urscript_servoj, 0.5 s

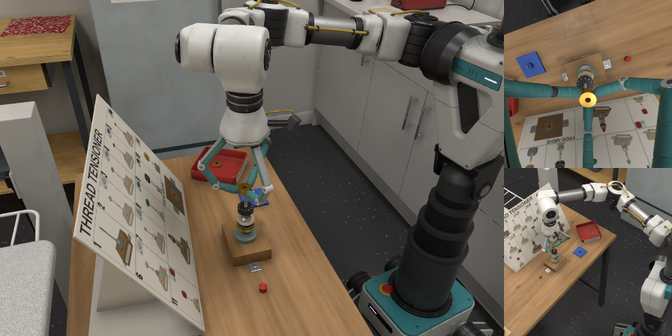R joints 104 23 -85 75 -85 99 -162, 606 -29 128, 0 0 -100, 83 56 0, 20, tips 0 -16 166, 14 8 166, -15 9 167. Torso joints 272. Camera 867 518 640, -36 -73 -58, -90 44 1
servoj([1.8102, 0.4065, -1.4863, 1.3026, -1.4866, 1.7346, -2.8247])
rq_move(226)
set_thumb([0.000, -0.016, 0.166])
set_index([0.014, 0.008, 0.166])
set_middle([-0.015, 0.009, 0.167])
set_torso([0.272])

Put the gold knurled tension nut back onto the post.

servoj([1.7950, 0.4179, -1.4939, 1.3246, -1.4980, 1.7241, -2.8493])
rq_move(248)
set_thumb([0.000, -0.012, 0.164])
set_index([0.007, 0.005, 0.163])
set_middle([-0.008, 0.005, 0.164])
